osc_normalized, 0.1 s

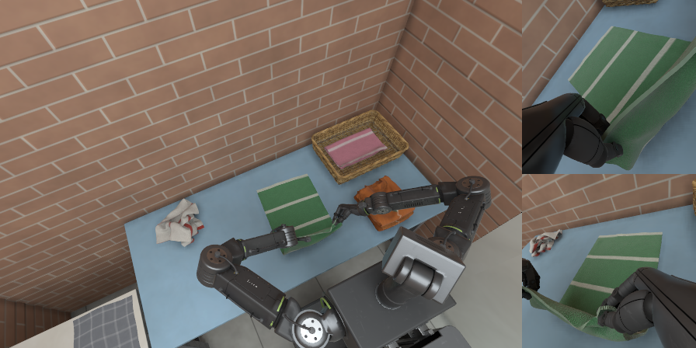R 383 -113 144, -27 81 -52, 93 7 -37, 0, tips 11 35 105, 18 42 105, 4 44 107, -11 39 103, -23 40 92. L 401 101 118, -26 8 -96, -92 27 28, 0, tips 12 -29 105, 18 -39 105, 6 -42 107, -10 -38 102, -24 -40 92. Base. Camera 41 291 1328, 50 -16 -85, -42 -91 -7

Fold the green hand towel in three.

[0.058, -0.010, -0.042, -0.024, 0.014, 0.004, 1.00, 0.000, 0.000, 0.000, 0.000, 0.000, 0.000, 0.000, 0.000, 0.000, 0.000, 0.000, 0.000, 0.000, 0.000, 0.000, 0.049, -0.011, -0.039, 0.008, 0.026, 0.007, 1.00, 0.000, 0.000, 0.000, 0.000, 0.000, 0.000, 0.000, 0.000, 0.000, 0.000, 0.000, 0.000, 0.000, 0.000, 0.000, 0.000, 0.000, 0.000]
